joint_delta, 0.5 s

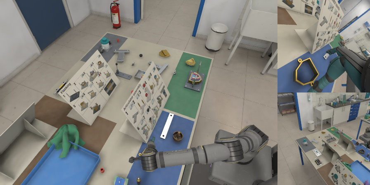R joints -58 54 -38 56 -5 90 109, 500 233 129, 0 0 -100, 19 -98 1, 81, tips 12 -27 94, 17 102 98, 4 105 95. Torso joints 516. Base. Camera 402 573 1032, 26 -58 -77, -92 -40 -1

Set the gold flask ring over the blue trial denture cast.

R518574517463537505574500t500499499i501504495m500501499 B500500500
